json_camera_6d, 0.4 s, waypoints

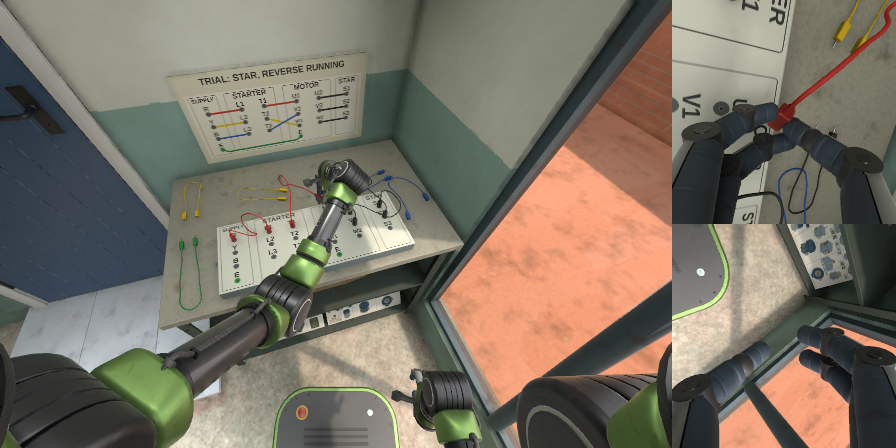R 221 447 735, 6 21 98, 16 -97 19, 24, tips 0 -21 145, 12 20 147, -12 20 146. L -52 -100 896, -29 36 89, -34 -90 25, 0, tips 0 8 143, 12 -13 146, -12 4 140. Base. Head 0 53. Camera 1551, 0 -60 -80
{"right": {"position": [0.221, 0.447, 0.735], "rotation": [-0.985, -0.147, 0.095, 0.163, -0.967, 0.194], "gripper": 0.024, "thumb": [0.000, -0.021, 0.145], "index": [0.012, 0.020, 0.147], "middle": [-0.012, 0.020, 0.146]}, "left": {"position": [-0.052, -0.100, 0.896], "rotation": [-0.893, 0.233, -0.384, -0.345, -0.904, 0.252], "gripper": 0.000, "thumb": [0.000, 0.008, 0.143], "index": [0.012, -0.013, 0.146], "middle": [-0.012, 0.004, 0.140]}, "base": [0.000, 0.000, 0.000], "head": [0.000, 0.921]}

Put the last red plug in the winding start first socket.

{"right": {"position": [0.221, 0.447, 0.735], "rotation": [-0.985, -0.147, 0.095, 0.163, -0.968, 0.192], "gripper": 0.024, "thumb": [0.000, -0.021, 0.146], "index": [0.012, 0.020, 0.147], "middle": [-0.012, 0.020, 0.147]}, "left": {"position": [-0.009, -0.059, 0.882], "rotation": [-0.748, -0.218, -0.627, 0.084, -0.968, 0.236], "gripper": 0.000, "thumb": [0.000, -0.004, 0.138], "index": [0.012, 0.009, 0.135], "middle": [-0.012, 0.008, 0.139]}, "base": [0.000, 0.000, 0.000], "head": [0.000, 0.921]}
